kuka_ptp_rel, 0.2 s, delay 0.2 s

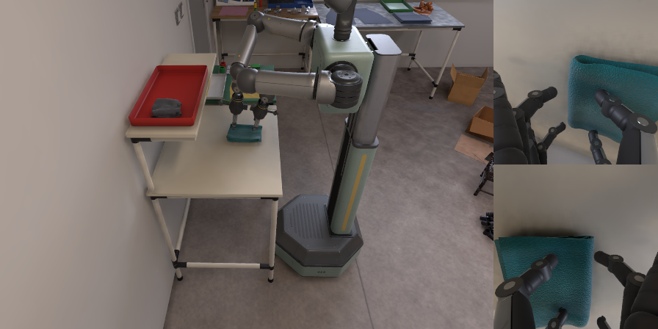R joints 98 31 -126 108 -60 -13 -106, 506 -192 48, 16 -8 -98, -1 -100 8, 47, tips 0 -33 145, 23 103 129, 0 32 147, -23 101 130. L joints 89 -12 -117 98 -51 -25 104, 394 -192 46, 27 -30 -92, 9 96 -28, 49, tips 0 34 145, 23 -96 135, 0 -32 146, -23 -102 130. Torso joints 768. Base. Camera 366 1243 1039, 4 -74 -67, -100 -3 -2

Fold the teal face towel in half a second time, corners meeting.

R: PTP_REL {A1 0.72, A2 3.14, A3 0.58, A4 1.11, A5 2.15, A6 1.37, A7 -2.67}
R: GRIP(40.3)
L: PTP_REL {A1 0.12, A2 -4.06, A3 1.86, A4 -4.71, A5 -7.35, A6 3.18, A7 1.49}
L: GRIP(40.1)
L: SET_thumb({thumb_x 0.0, thumb_y -2.9, thumb_z -0.2})
L: SET_index({index_x 0.0, index_y -2.2, index_z -2.4})
SET_torso({t1 -1.0})
